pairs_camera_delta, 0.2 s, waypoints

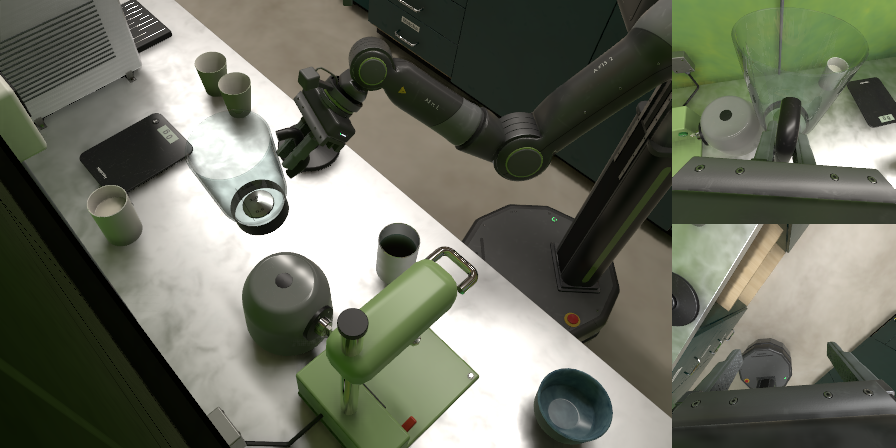R 30 -554 1327, 1 55 83, 6 -83 55, 110. L -81 -114 966, -65 63 42, -41 -76 51, 18. Camera 1034, -1 -56 -83

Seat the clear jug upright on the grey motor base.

R: position x=+0 y=+0 z=+0 rotation rx=+0.0 ry=-0.1 rz=+0.0 | L: position x=+8 y=+6 z=-20 rotation rx=-1.4 ry=-2.9 rz=+1.0 grip=-18
